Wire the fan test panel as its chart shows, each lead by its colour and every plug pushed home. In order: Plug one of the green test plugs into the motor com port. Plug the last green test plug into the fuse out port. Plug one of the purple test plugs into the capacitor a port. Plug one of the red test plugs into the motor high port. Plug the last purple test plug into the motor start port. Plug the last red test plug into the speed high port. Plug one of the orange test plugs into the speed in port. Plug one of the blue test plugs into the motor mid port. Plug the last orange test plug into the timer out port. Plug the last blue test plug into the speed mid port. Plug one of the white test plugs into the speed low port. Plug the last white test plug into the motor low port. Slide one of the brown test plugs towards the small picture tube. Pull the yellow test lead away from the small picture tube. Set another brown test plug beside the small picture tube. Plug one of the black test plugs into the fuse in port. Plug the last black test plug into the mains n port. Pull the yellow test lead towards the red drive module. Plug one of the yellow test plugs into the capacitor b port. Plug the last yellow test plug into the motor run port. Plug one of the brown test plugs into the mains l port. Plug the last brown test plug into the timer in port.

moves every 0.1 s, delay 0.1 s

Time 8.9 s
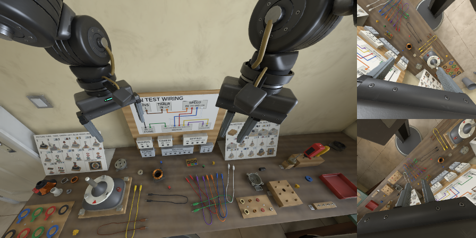C542 R531560300493600498412495547028e601486295 L458567314503600502425503434110e399488288

R489549516496531503500 L483518504500466498500
R490549516496531503500 L483519504500466497500
R490548516496530503500 L483519505499466497500
R490548516495530503500 L482520506499466497500
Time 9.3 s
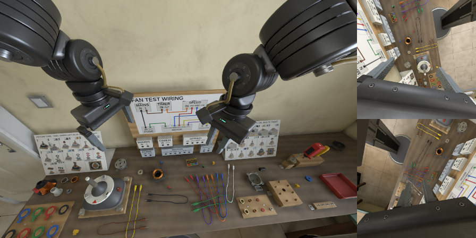C542 R526580307488599496440496580028e598497309 L451575316505600503464505407110e391494291

R491548515495531503500e494533525 L483519506499467497500
R493548513495531503500e496535523 L483519505499466496500
R494546511494531503500e497536521 L484518504498466496500
R495546510493532503500 L483518503498466496500
